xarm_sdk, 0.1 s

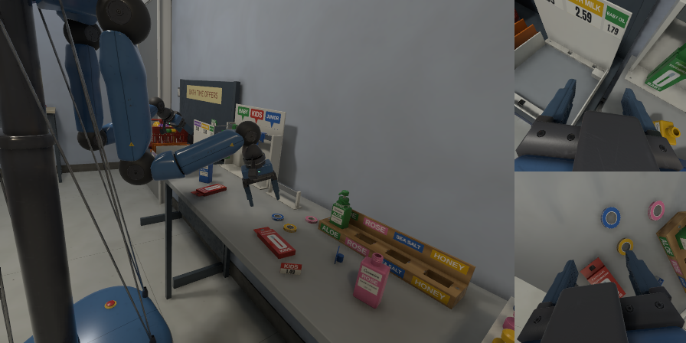R 432 -396 99, 32 -12 -94, 75 -57 33, 77. L 539 339 200, 79 21 -57, 26 -97 0, 74. Base. Camera -146 -933 421, 68 68 -28, 73 -68 10
right.set_servo_cartesian([431.7, -396.1, 99.0, 160.8, -5.1, 54.4])
right.set_gripper_position(698)
left.set_servo_cartesian([538.7, 338.7, 200.0, -179.9, -55.0, 15.0])
left.set_gripper_position(668)
base.move(0.0, 0.0, 0.0)

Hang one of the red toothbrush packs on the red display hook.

right.set_servo_cartesian([419.8, -421.2, 87.9, 164.1, 1.9, 59.3])
left.set_servo_cartesian([538.5, 338.6, 200.2, -179.9, -55.0, 15.0])
base.move(-0.1, -0.1, 0.0)
